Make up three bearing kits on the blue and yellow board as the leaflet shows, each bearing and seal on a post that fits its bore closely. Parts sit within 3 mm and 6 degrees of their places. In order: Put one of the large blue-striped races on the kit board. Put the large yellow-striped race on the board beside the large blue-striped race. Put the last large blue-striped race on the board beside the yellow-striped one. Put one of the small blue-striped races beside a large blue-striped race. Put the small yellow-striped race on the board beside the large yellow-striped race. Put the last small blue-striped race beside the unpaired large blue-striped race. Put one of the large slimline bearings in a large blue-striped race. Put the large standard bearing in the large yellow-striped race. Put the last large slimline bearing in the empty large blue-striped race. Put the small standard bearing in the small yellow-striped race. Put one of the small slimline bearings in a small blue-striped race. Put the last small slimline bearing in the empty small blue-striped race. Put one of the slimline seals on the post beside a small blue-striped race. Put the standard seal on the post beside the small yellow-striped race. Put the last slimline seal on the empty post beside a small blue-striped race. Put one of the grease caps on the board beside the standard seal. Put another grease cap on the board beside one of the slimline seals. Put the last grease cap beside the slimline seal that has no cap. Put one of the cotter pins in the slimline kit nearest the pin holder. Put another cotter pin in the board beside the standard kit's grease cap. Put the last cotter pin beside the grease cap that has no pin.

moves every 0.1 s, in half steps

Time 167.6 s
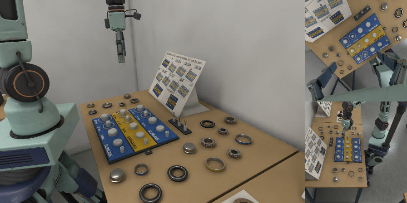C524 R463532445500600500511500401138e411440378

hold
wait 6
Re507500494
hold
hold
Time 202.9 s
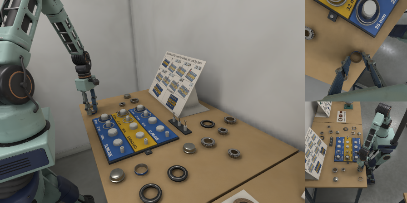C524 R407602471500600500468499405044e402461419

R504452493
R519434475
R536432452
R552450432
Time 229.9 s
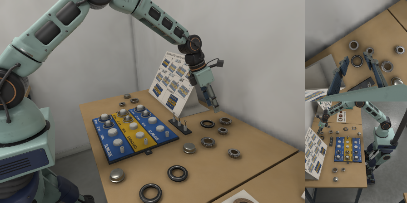C524 R559582425538593506515500401062e460474392

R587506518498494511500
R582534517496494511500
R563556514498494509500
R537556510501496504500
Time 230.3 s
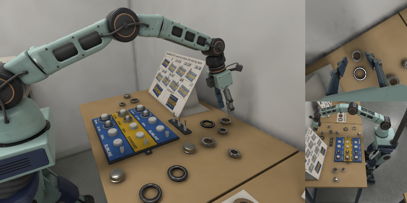C524 R575591428529596505519500402068e475498393

R517546504
R506526501
R502512500500500498500
hold
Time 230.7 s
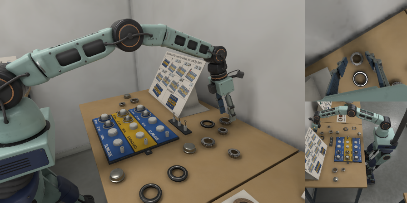C524 R576596428529596506519500402068e477505393

R500502502
hold
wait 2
R500506500
R500516500
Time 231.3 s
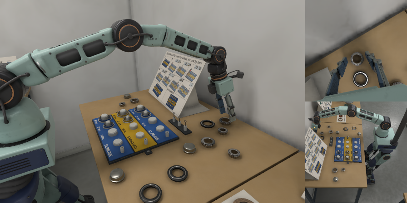C524 R576597428529595506519500402068e477506393

R500520500
R502518500
R500512500
R500506500
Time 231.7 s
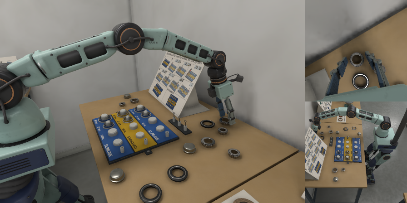C524 R576600428529595505519500402068e478508393

hold
R500500500500500500478
hold
hold
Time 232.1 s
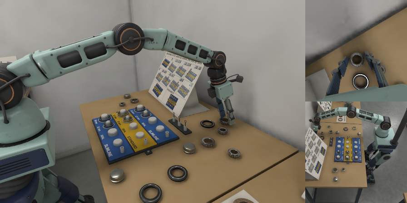C524 R576601428529595506519500402057e478508393

hold
hold
hold
hold
R500500500500500500490
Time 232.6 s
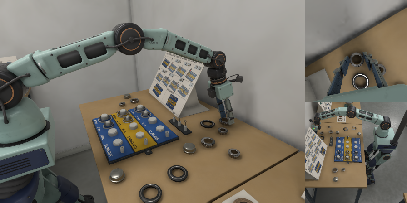C524 R576601428529595505519500402053e478508393

hold
hold
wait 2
R498476500
R491452498500502500500
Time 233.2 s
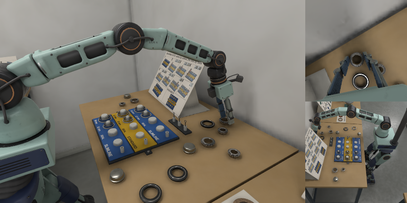C524 R576599428529595505519500402053e477506393

R467432489500506500500
R438434480500510502500
R414448477500510502500
R400468478500512502500
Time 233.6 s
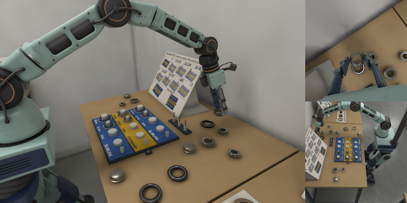C524 R564586425530595505513501401053e468485392

R393484482499512502500
R392494489499514502500
R394498496499516502500
R394500505499516502500
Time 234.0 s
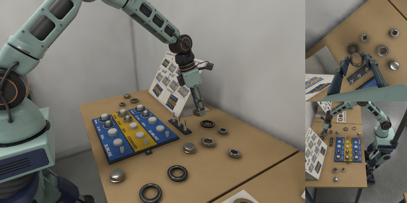C524 R540584422530595502503501400053e453467393

R392500513499516502500
R394500521499516502500
R399500532499516502500
R403500542499516502500
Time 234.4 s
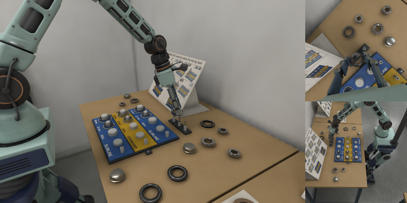C524 R517584426530595498491501400053e437459399

R405500551498516500500
R407500559498516500500
R413500566498516500500
R421502572500514502500
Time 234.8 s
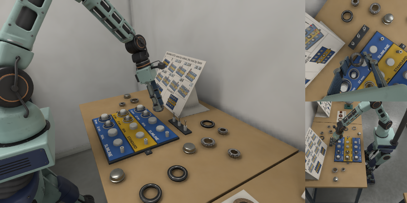C524 R497584439529595493479500402053e424457407

R424502578500512502500
R429502583500512500500
R435504583500510500500
R442510584500508500500
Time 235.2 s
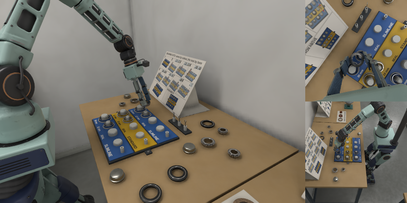C524 R482585456528595491470499405053e415461416

R458516565
R475518541
R490514517502500501500
R497510505
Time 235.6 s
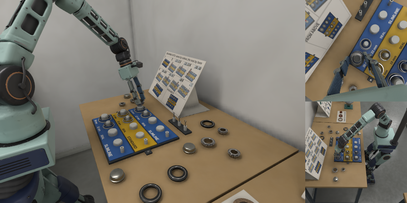C524 R475588466528595490468499405053e412465422

hold
R500502500
hold
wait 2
R502500500500500502500
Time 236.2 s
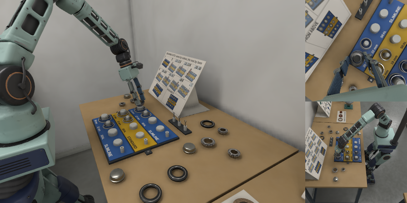C524 R475589466528596490468500405053e412465422

R502502500501500506500
R501504498501500506500
R501506498503500505500
R502510500
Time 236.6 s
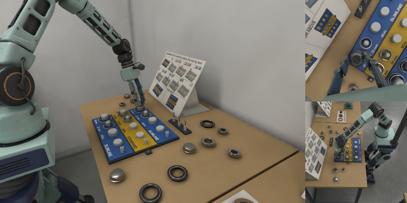C524 R476590466524597492468500405053e415465421

R502516500
R498524500
R498526499
R500522500
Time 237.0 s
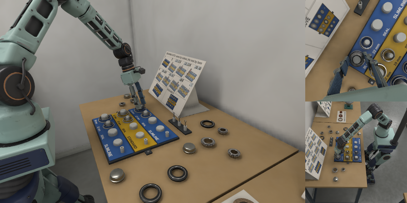C524 R475595466524597492468500405053e416467423

R500514500
R500506500
hold
hold
R500502500500500500510
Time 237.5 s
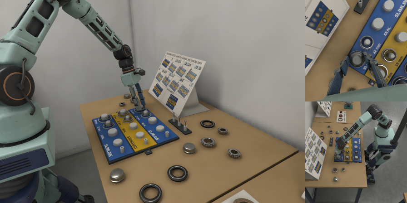C524 R475597466524597492468500405053e417468424

hold
hold
hold
R501490498
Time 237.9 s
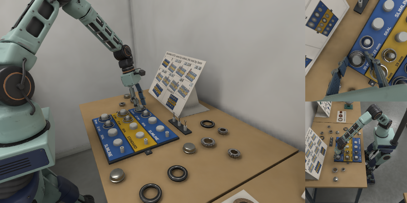C524 R475597466524597492468500405063e417469424

R505472495500500502500
R522460478501500506500
R545464454502500510500
R561476436503500514504
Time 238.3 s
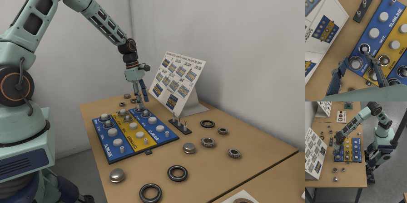C524 R482589459519598493468500405063e420464418

R567486427506500515500
R567494427505500513500
R568498424503500512500
R570498424502500510500
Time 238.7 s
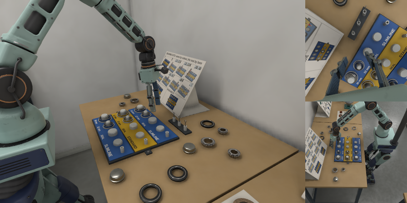C524 R497588443509600497468500405067e434462407

R570500424502500510500
R570500424502502508500
R567502427
R566500425500500502500
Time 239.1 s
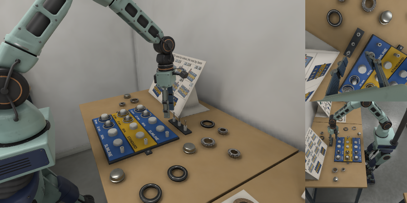C524 R512588426504600498468500405067e445464399

R568498424
R572500421
R569502426500500502500
R569502426
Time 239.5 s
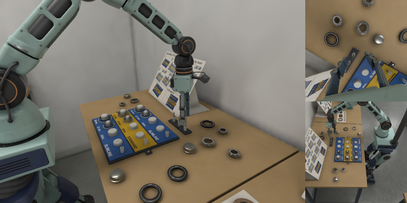C524 R528588409502600499468499405067e455468392

R570502424500500502500
R565510427502500501500
R563522429502500501500
R554530440500500502500
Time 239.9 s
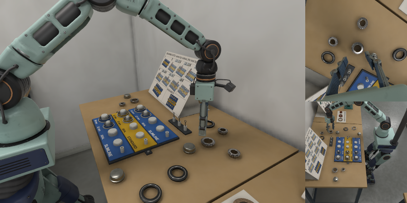C524 R542591393500600500468500405067e465476384

R531534466
R513530487
R503518497
R502508500
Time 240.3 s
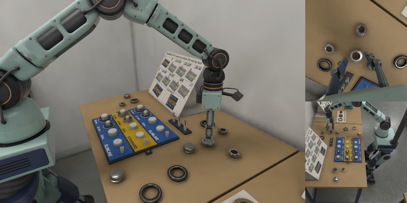C524 R545596390500600500468500405067e470482381

R498504500
hold
R500500500
hold
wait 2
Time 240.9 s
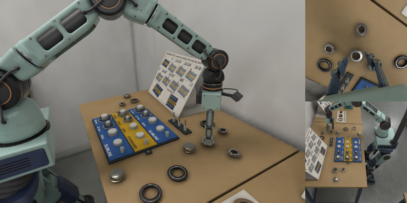C524 R545597390500600500468500405067e470482382

R500508502
R500516502
R500522502
R500520500
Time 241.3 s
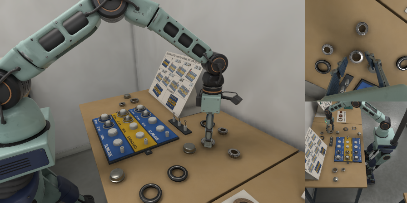C524 R545600391500600500468500405067e471483382

R500512500
hold
R498502500
R500502500500500500478
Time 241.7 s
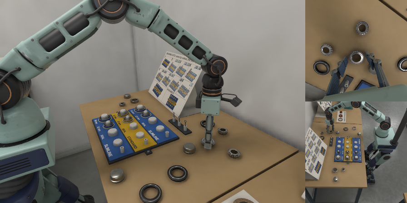C524 R545601391500600500468500405067e471484382

R500500500
hold
hold
hold
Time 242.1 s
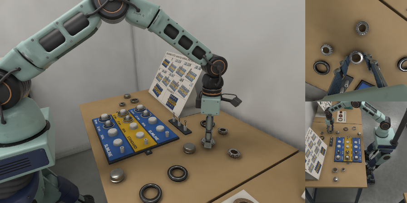C524 R545601391500600500468500405052e471484382

hold
hold
R500500500500500500490
hold
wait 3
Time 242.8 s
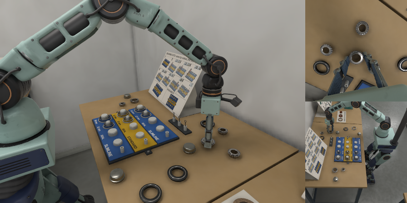C524 R545601391500600500468500405052e471484382

R500478500
R495454503
R475434516
R454432533
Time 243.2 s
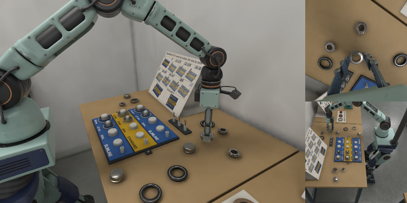C524 R544595391501600500468500405052e467478382

R435448548
R425470555
R419486558
R417494559
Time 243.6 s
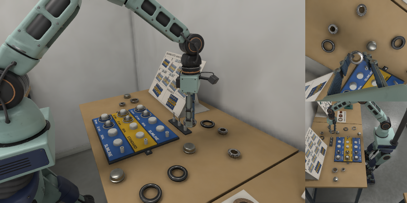C524 R527585404501600500468500405052e455467387

R415498559
R416498561500500502500
R416500561
R415500559
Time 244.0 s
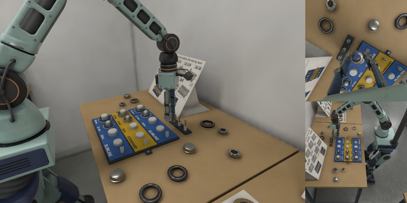C524 R511585415501600500468500405052e444460392

R416500561
R415498559
R415498559
R414500562
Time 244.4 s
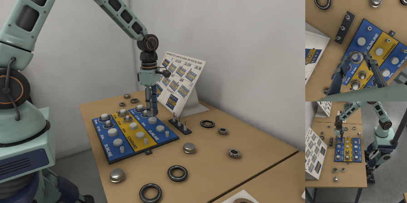C524 R490585430501600500468500405052e434456396

R418500561
R416500561
R415498559
R415500559
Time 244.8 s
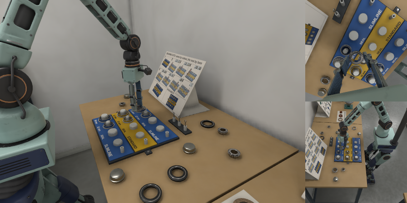C524 R471585443501600499468499405052e425454400

R416504561
R421508556
R444514540
R465520525
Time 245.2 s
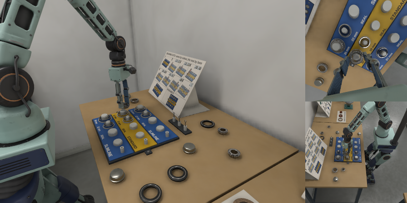C524 R455587454501600499468499405052e419454405

R486516510
R497510503
R500504500
hold
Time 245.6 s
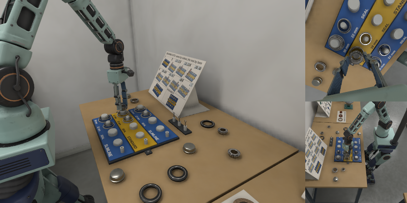C524 R453590456500600500468500405052e419456407

hold
R500500498
hold
R500500500
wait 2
R500502500
R500506498
